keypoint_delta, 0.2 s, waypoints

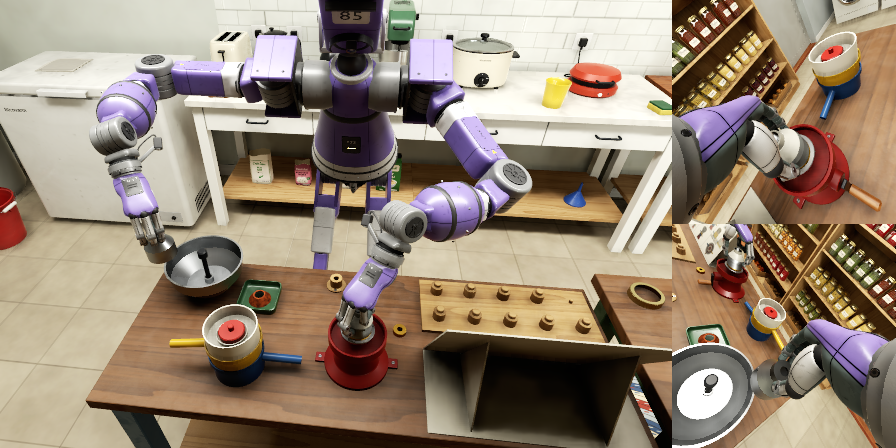R -404 594 726, 0 100 0, 49 0 -87, 31, tips 14 23 124, 21 69 125, 5 69 125, -13 64 122. L 43 678 554, -1 100 -1, 65 1 76, 54, tips 15 -11 125, 23 -80 126, 7 -80 126, -10 -41 61. Base. Camera 827, 0 62 79, 100 0 0

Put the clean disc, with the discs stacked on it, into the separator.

R501499500507500487492500512t502515496i499492498m499495499r500501500 L500507500490500489510500511t500497500i500502500m500501500r500500501 B500500500
